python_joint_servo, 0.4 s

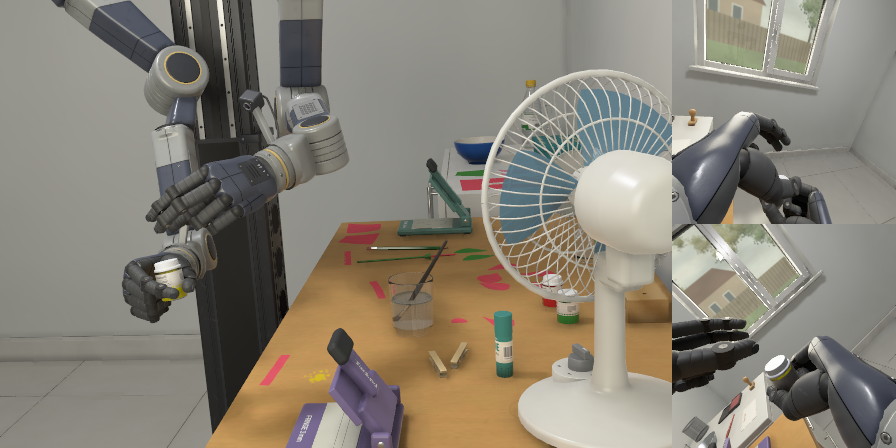R joints -81 39 123 34 126 -59 -112, 487 95 161, 74 66 -11, 67 -72 15, 0, tips 24 34 122, 17 53 123, 7 46 60, -10 43 55, -22 42 51. L joints 36 -8 -21 90 75 -55 -36, 465 88 249, 21 -81 -54, -95 -3 -32, 45, tips 15 -17 125, 23 -77 126, 6 -77 125, -9 -40 66, -21 -39 60. Torso joints 757. Camera 1439 460 462, -96 -16 -22, -15 99 -8
right.servo_j([-1.414, 0.683, 2.152, 0.588, 2.191, -1.024, -1.954])
right.gripper.move(0.000)
right.move_thumb(0.024, 0.034, 0.122)
right.move_index(0.017, 0.053, 0.123)
right.move_middle(0.007, 0.046, 0.060)
right.move_ring(-0.010, 0.043, 0.055)
right.move_little(-0.022, 0.042, 0.051)
left.servo_j([0.634, -0.139, -0.363, 1.573, 1.312, -0.965, -0.629])
left.gripper.move(0.045)
left.move_thumb(0.015, -0.017, 0.125)
left.move_index(0.023, -0.077, 0.126)
left.move_middle(0.006, -0.077, 0.125)
left.move_ring(-0.009, -0.040, 0.066)
left.move_little(-0.021, -0.039, 0.060)
torso.move(0.757)

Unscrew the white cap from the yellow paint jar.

right.servo_j([-1.429, 0.664, 2.113, 0.632, 2.149, -0.964, -1.903])
right.move_thumb(0.021, 0.063, 0.109)
right.move_index(0.021, 0.030, 0.111)
right.move_middle(0.007, 0.046, 0.062)
right.move_ring(-0.011, 0.043, 0.056)
right.move_little(-0.021, 0.041, 0.051)
left.servo_j([0.601, 0.007, -0.367, 1.542, 1.213, -1.121, -0.692])
left.gripper.move(0.040)
left.move_thumb(0.015, -0.018, 0.124)
left.move_index(0.023, -0.075, 0.125)
left.move_middle(0.006, -0.075, 0.125)
left.move_ring(-0.010, -0.040, 0.066)
left.move_little(-0.021, -0.040, 0.060)
